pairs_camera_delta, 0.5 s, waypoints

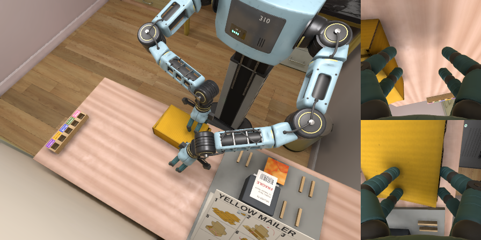R 77 24 916, -7 55 83, 56 -67 49, 55, tips 19 -38 131, 19 34 131, -19 34 131, -19 -37 131. L -3 162 864, -37 39 84, -55 64 -54, 64, tips 19 38 131, 19 -43 131, -19 -38 131, -19 38 131. Base. Camera 911, 0 -48 -88

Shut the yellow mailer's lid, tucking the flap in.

R: position x=+1 y=+5 z=+15 rotation rx=+5.2 ry=+3.3 rz=-1.8 grip=-22 thumb thumb_x=+0 thumb_y=+10 thumb_z=+0 index index_x=+0 index_y=-13 index_z=-2 middle middle_x=+0 middle_y=-13 middle_z=-2 ring ring_x=+0 ring_y=+14 ring_z=-1 | L: position x=+29 y=-4 z=-40 rotation rx=-5.8 ry=-2.7 rz=-0.4 grip=-19 thumb thumb_x=+0 thumb_y=-13 thumb_z=+0 index index_x=+0 index_y=+8 index_z=+0 middle middle_x=+0 middle_y=+12 middle_z=+0 ring ring_x=+0 ring_y=-12 ring_z=+0 | base forward=+0 left=+0 turn_left=+0.0
